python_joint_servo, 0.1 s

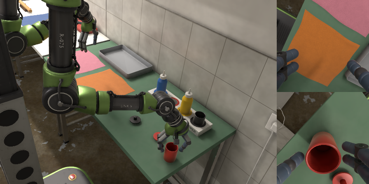R joints 23 -15 97 -15 -44 -156, 386 -375 64, 0 0 -100, -76 65 1, 60, tips 0 -39 145, 12 38 146, -12 39 146. L joints 11 -19 126 -9 -69 -166, 393 300 222, 0 0 -100, 91 42 0, 77, tips 0 48 146, 12 -47 147, -12 -47 147. Torso joints 804. Base. Camera -190 -802 845, 53 61 -59, 79 -61 8
right.servo_j([0.409, -0.259, 1.689, -0.264, -0.776, -2.722])
right.gripper.move(0.060)
right.move_thumb(0.000, -0.039, 0.145)
right.move_index(0.012, 0.038, 0.146)
right.move_middle(-0.012, 0.039, 0.146)
left.servo_j([0.198, -0.327, 2.202, -0.161, -1.197, -2.898])
left.gripper.move(0.077)
left.move_thumb(0.000, 0.048, 0.146)
left.move_index(0.012, -0.047, 0.147)
left.move_middle(-0.012, -0.047, 0.147)
torso.move(0.804)
base.move(0.000, 0.000, 0.000)

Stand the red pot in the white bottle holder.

right.servo_j([0.410, -0.254, 1.660, -0.271, -0.751, -2.714])
right.gripper.move(0.052)
right.move_thumb(0.000, -0.034, 0.145)
right.move_index(0.012, 0.033, 0.146)
right.move_middle(-0.012, 0.034, 0.147)
left.gripper.move(0.078)
